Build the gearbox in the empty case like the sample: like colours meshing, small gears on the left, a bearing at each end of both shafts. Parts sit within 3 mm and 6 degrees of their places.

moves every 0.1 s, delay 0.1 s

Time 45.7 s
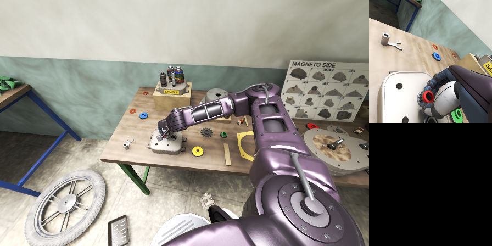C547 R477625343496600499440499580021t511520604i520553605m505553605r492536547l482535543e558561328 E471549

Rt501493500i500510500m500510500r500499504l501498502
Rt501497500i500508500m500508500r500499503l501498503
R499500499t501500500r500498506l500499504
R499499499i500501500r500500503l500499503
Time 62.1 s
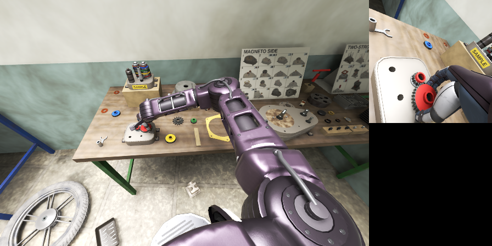C547 R452625356501600502437499578050t512506605i520568606m505569605r492536547l482535543e531559332 E471549

R501500499
hold
Rt501516499
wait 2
Rt501508500i499496500m500495499
Rt499500500i500499500m500499500
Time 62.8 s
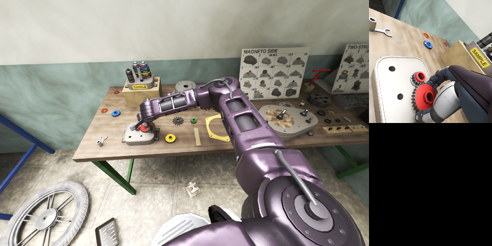C547 R452625356501600502437499578050t512506605i520568606m505569605r492536547l482535543e531559332 E471549

Rt500498500i500502500m500502500
Rt500496500i500504500m500505500
Rt500494500i500510500m500510500r500500501l500500501
Rt500494500r500498505l500499504
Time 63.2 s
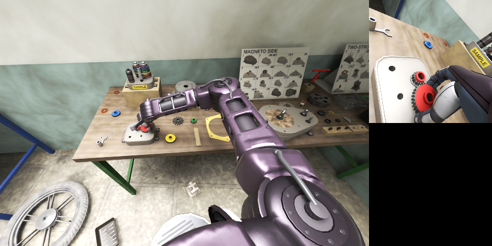C547 R452625356501600502437500578060t512501605i520573606m505574605r492536547l482535543e531559332 E471549

Rt500499500m500505500r500499504
Rt501501500r500498504
R499497499t501502500r500499504l501498503
R499492499l501499503
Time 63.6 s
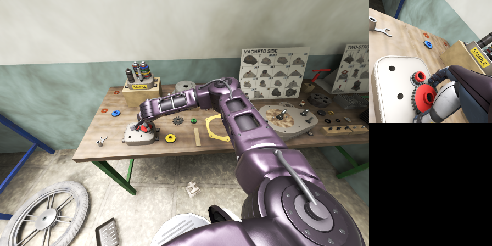C547 R452625356501600502437500578066t512500605i520579606m505579605r492534552l482533547e531559332 E471549

R500484498r500501503
R500476499r500500501e504484501
R500476499r500500501l500500501e503483501
R499486499
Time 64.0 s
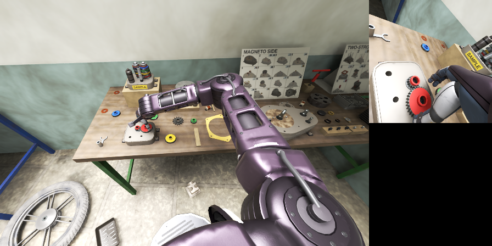C547 R452617356501600502437499578066t513500605i520579606m505579605r492534555l482533549e532555332 E471549

hold
R499499499
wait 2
Rt500499500i499501500m500495499
Rt500496500i497505500m499477492
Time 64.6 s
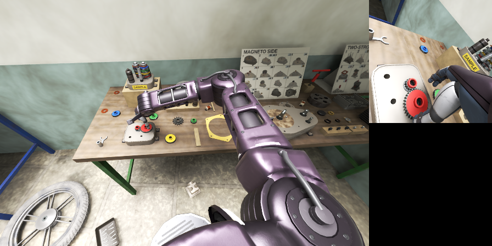C547 R452616356501600502437499578066t513500605i520579606m505578605r492534555l482532550e532554332 E471549

Rt500492499i494508499m499465477
Rt500491499i494508498m500465466
Rt500493499i496505498m500480466
Rm500492482
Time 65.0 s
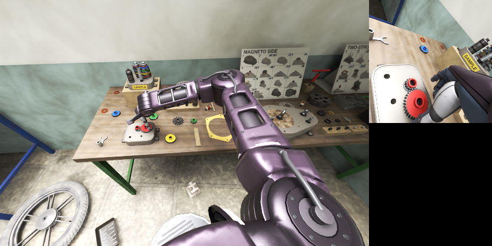C547 R452616356501600502437500578060t513491604i514587604m504538573r492534555l482532550e532554332 E471549

Rm501498493
Rm501499496
hold
Rm500500497
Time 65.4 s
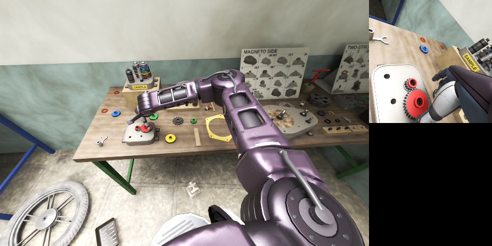C547 R452616356501600502437500578061t513490603i513589604m505536563r492534555l482532550e532554332 E471549

hold
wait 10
R502498502t500501501i500499501
R512492517500503500500t500511501i499482502
R523485535500506500500
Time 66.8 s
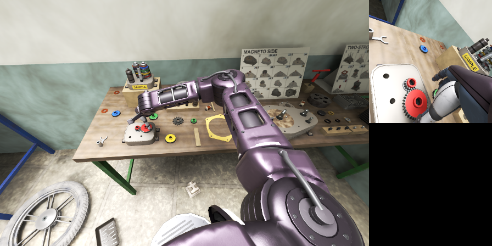C547 R454615358501600502438500579057t513491604i513585605m505536562r492534555l482532550e533553332 E471549

R529481545500508500500t500512501i500486501
R530480547500508500500i500491499
R529480547500508501500t500506499i500490500e511491499
R530480547500508501500t500509499i500490499e509492499
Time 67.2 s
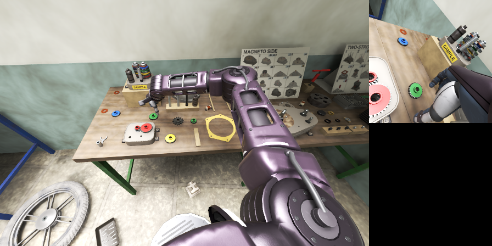C547 R466608377501600501448500585036t513504605i512567605m505536562r492534555l482532550e539550332 E471549

R530481546500508500500t500510500i500495500e504493499
R530482546500508500500t500510500i500497500
R525493539500507500500t499500500i500497500
R520503531500505500500t500504500i501491499m500500499r500500499l500501499
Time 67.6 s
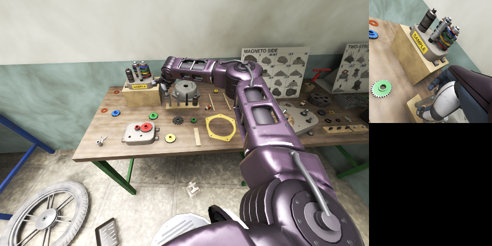C547 R477601396500600500457500590023t513514605i513561605m505536562r492534555l482532550e539548332 E471549

R511507517t500504500i500499500m500501500r500500501l500501500
R504503505501501500500m500500501
Rt500504499i499500500m500500501r500500501l500500501
Rt500502500i500502500
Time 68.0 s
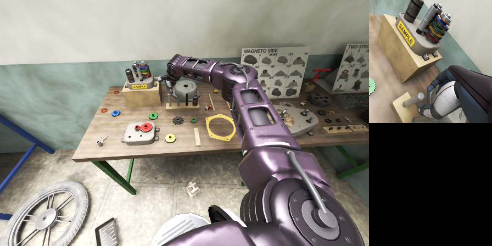C547 R481603400500600500459500591018t513518605i513559605m505536563r492533556l482533550e538550332 E471549

hold
R498504500i500502500
R495513501
R494519502
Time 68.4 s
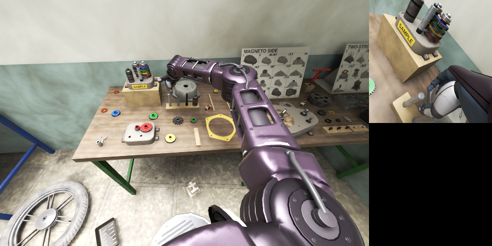C547 R480605401500600500459500591017t513518605i513560605m505536563r492534556l482533550e537551332 E471549

R496520501
R499515499
R500507498
hold
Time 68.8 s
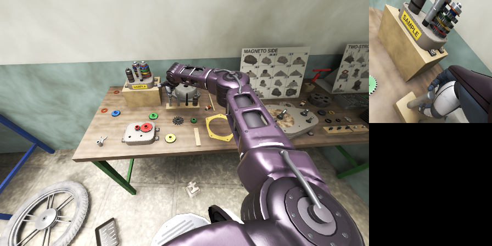C547 R479612401500600500459500591017t513518605i513560605m505536563r492534556l482533550e535555332 E471549

hold
R500499499
Rt500506500i500496500
hold
Rt500506500i500496500
Rt500505500i500495500
